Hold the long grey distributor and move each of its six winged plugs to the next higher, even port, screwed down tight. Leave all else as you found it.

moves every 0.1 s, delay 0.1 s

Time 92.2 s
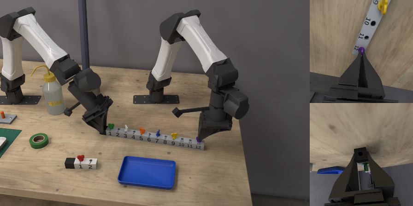C535 R457670462565575487519500598025 L540667442498600498525503597002

L500501499499569498500
L500501498498569498500
L500501498498569498500
L500501499498569498500
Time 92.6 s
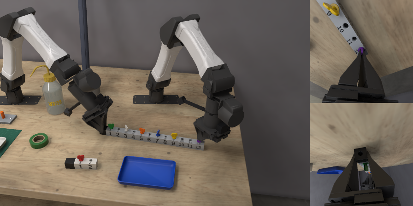C535 R457670462565575487519500598025 L539668442498600498591503542002

L500502499498568499500
L500502499499568499500
L499501499499569499500
L500501500498568499500
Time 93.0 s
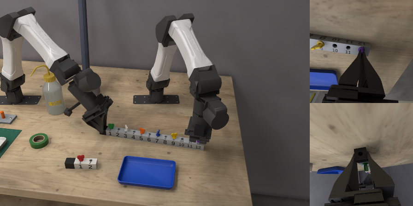C535 R457670462565575487520500598025 L539668442498600499590501456002

L501501501498564499500
L500501500498544499500
L500501500499521500500
hold
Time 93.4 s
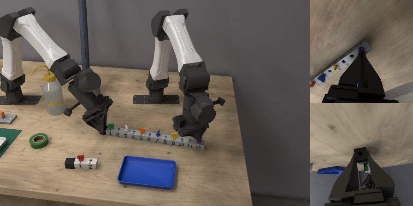C535 R457670462565575487519500598025 L539668442498600498540499408002

hold
L500500499500475501530
L499500498501450501500
L499499498501434501500
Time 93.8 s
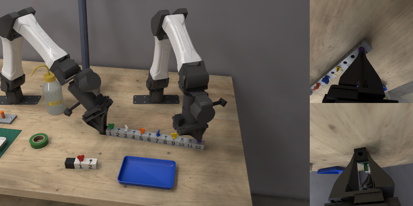C535 R457670462565575487519500598025 L540668442498600498554499416016

L499499498502432501500
L500499499501431502500
L501500499501431502500
L502500500501430501500
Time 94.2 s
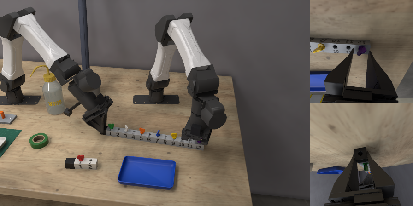C535 R457670462565575487519500598025 L539668442498600498599502488032

L502500499502431501500
L502499500501431502500
L502499500501430502500
L501500501501430502500
